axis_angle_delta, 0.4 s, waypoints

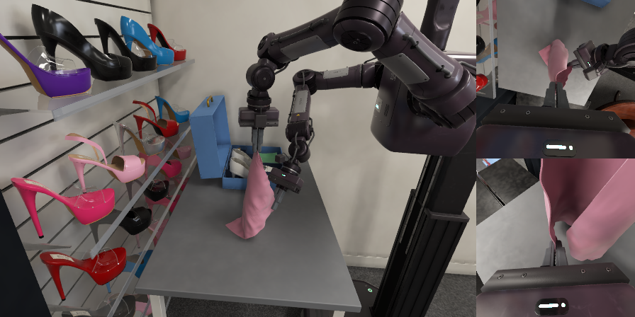R 443 111 102, 35 53 -77, 84 -55 0, 2. L 507 127 315, -1 1 -100, -96 -27 0, 2. Base. Camera 436 890 629, 15 -90 -42, -98 -18 2

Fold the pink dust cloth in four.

right position: -2.3 -0.1 3.0; rotation: -0.84 0.51 0.19 9.2; gripper: 0.0
left position: 0.9 3.1 0.6; rotation: 0.12 0.04 0.99 16.9; gripper: 0.0
base: 0.0 0.0 0.0
